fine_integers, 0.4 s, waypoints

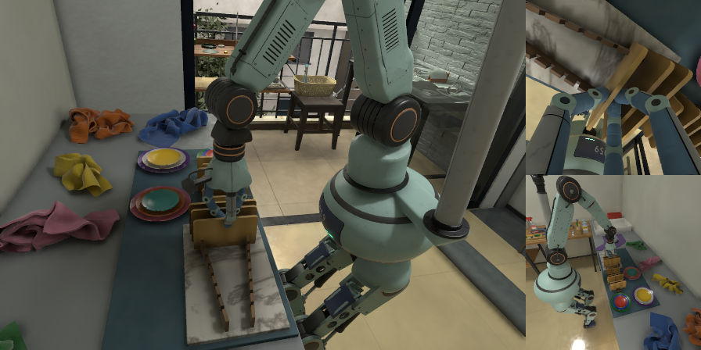R 352 104 103, 0 3 -100, 2 -100 -3, 5, tips 0 -14 146, 8 5 145, -6 5 146. Base. Camera 440 627 548, -24 -81 -53, -97 23 9
35215,10413,10290,-31163,-269,-12,469,0,-1446,14649,758,517,14508,-569,473,14611,0,0,0

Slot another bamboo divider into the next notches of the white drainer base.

35195,10445,10869,-31168,-265,-11,737,0,-1616,14619,903,615,14485,-778,578,14582,-19,-14,-2
